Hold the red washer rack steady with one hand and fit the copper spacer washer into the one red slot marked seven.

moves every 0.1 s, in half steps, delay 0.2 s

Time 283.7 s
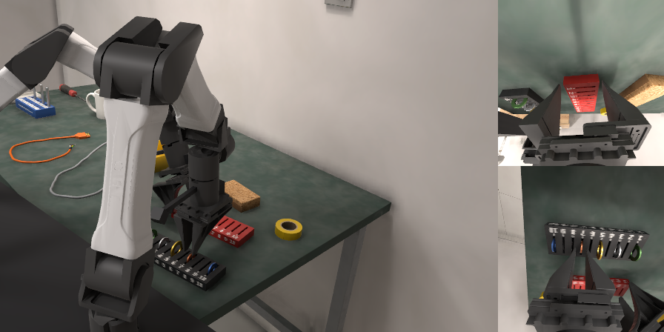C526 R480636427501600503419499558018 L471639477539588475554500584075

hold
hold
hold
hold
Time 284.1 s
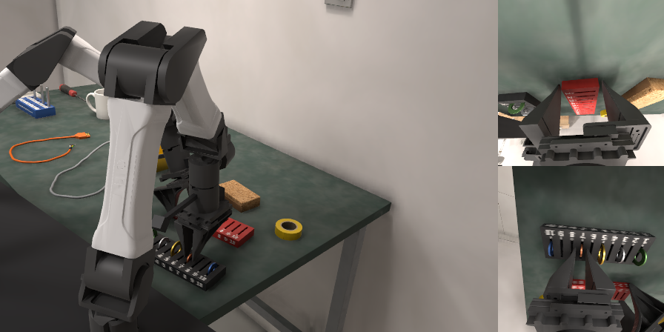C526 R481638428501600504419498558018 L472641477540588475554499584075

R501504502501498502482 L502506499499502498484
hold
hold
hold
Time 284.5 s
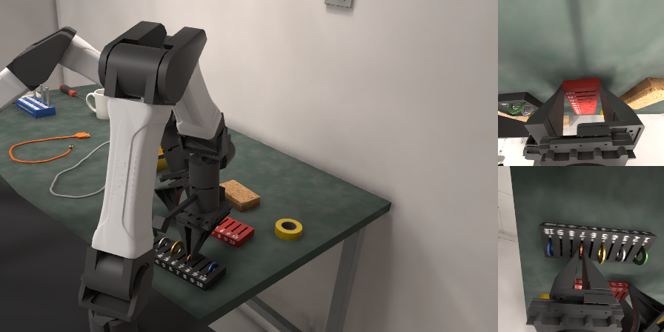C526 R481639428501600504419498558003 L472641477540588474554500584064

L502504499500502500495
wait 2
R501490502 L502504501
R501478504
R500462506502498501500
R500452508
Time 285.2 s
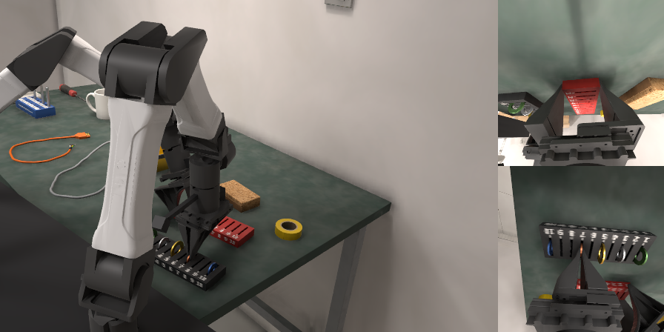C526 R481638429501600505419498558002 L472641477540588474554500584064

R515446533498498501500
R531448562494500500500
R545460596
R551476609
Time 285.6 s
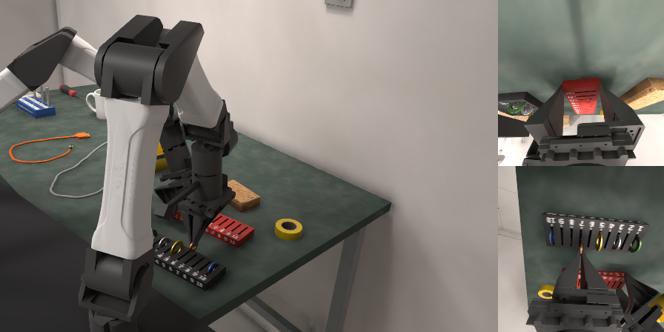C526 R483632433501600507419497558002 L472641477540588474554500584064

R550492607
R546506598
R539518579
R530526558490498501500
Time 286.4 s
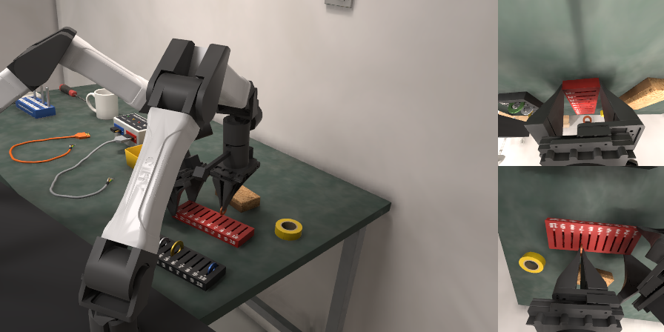C526 R495631464502600506419498559002 L472641477540588474554500584064

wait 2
R501502498500498500500
R500504500502498501500
R499514498501498502500
R499524496499498502500
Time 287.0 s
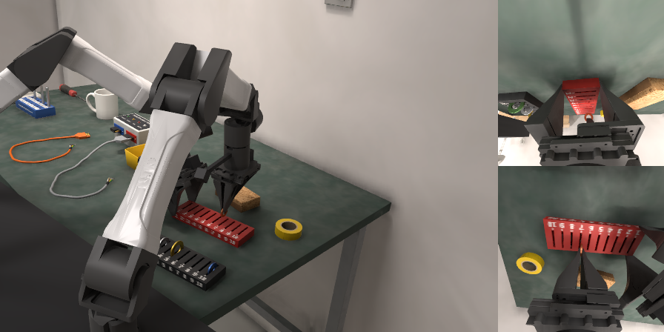C526 R496632464502600505419498559002 L472641477540588474554500584064

R500526500
R500526500
R501520502
hold
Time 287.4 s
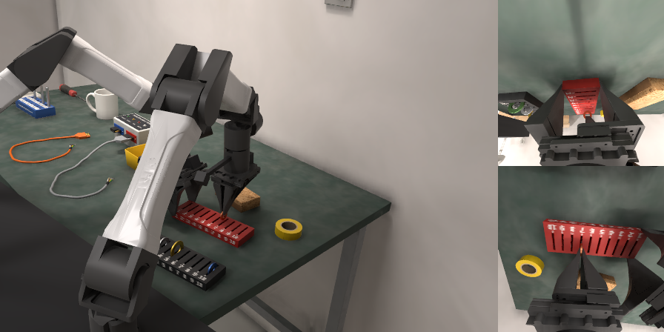C526 R495635463501600504419499559002 L472641477540588474554500584064

hold
hold
hold
R501514502
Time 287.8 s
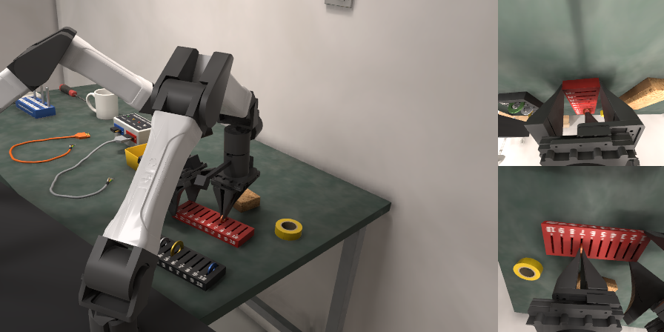C526 R496636464501600504419499559002 L472641477540588474554500584064

R501522502
R501526502
R501524502502498501500
R501518504
hold
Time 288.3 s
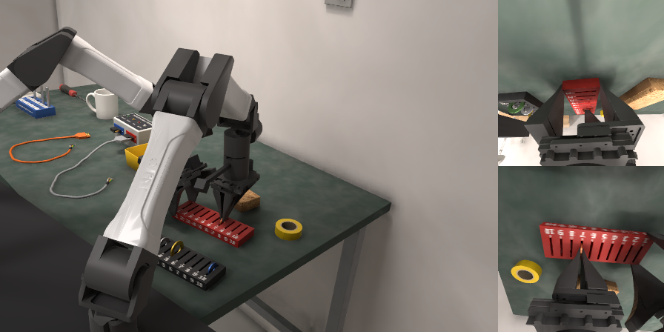C526 R495639463501600504419499559002 L472641477540588474554500584064

hold
R501506504502500499516
R501500504 L502504501501502498511
R501496504
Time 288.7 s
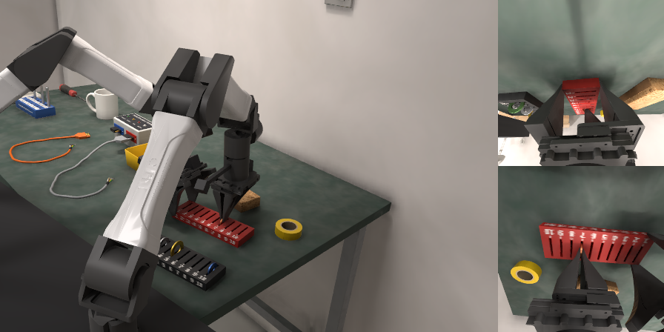C526 R495639463501600504419498559014 L472641477540588474554500584064

R501496504
R501496504500500500500
R501494502 L504498501
R500484500 L504482501
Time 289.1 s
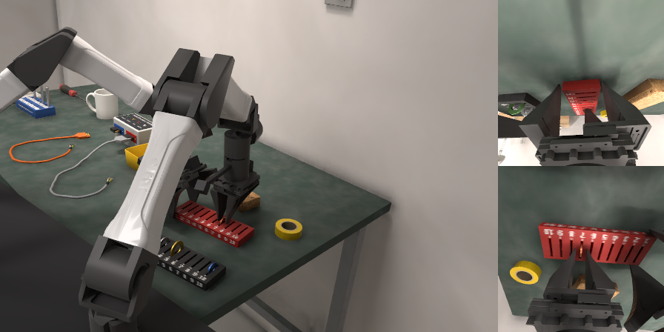C526 R495639464501600505419498559018 L472641477540588474554500584075

R498466494 L505460503499502498500
R498428484 L499430504
R500394469501498502527 L485406506
R505378439 L458400505
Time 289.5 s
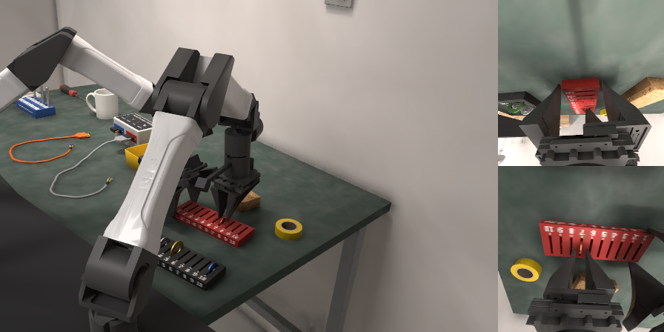C526 R496635464501600505419498559018 L473638477542587474554499584075

R508384413495498503540 L433408503497502505500
R507414407493498504533 L412424504
R502442421 L406438504
R499468447 L419452505
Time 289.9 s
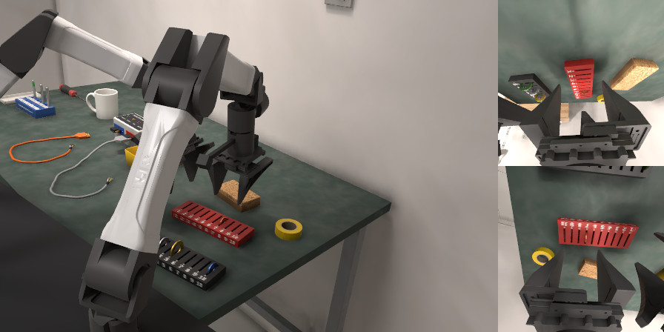C526 R498618456502600507420497560075 L467623479543587475554498584075

L439466503
L461480502
R498496494
hold
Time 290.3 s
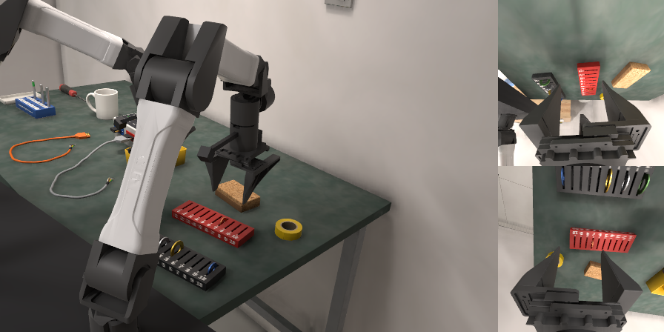C526 R498614450501600505420498559075 L456617480541588474554500584075

hold
L497496497
hold
hold
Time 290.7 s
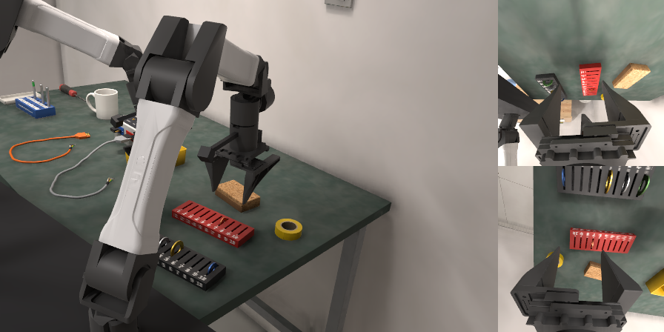C526 R498614450501600505419498559075 L455617480541588474554500584075

hold
hold
hold
hold
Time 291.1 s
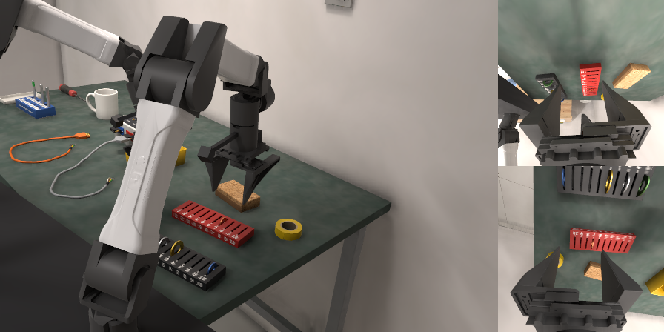C526 R498614450501600505419498559075 L455617480540588474554500584075

hold
hold
hold
hold
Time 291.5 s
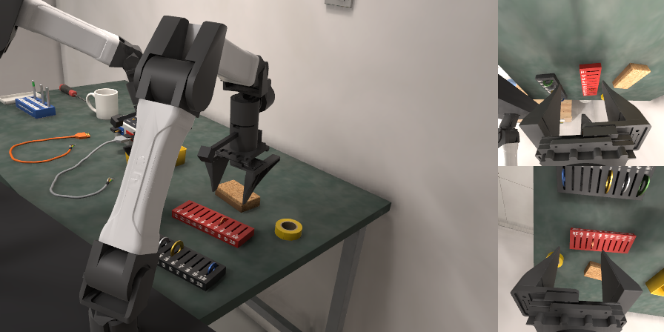C526 R498614450501600505419498559075 L455617480540588474554500584075

done
